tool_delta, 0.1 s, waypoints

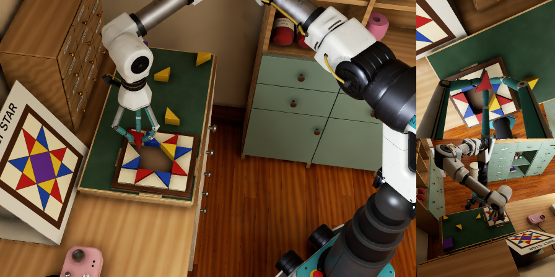R -123 1067 834, 0 100 0, 85 0 52, 22, tips 0 -17 199, 14 8 199, -16 9 199. Base. Camera 1165, 5 79 61, 100 -6 0

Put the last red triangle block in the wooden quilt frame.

R494501504500499486486t500507498i490493496m509495497 B500500500
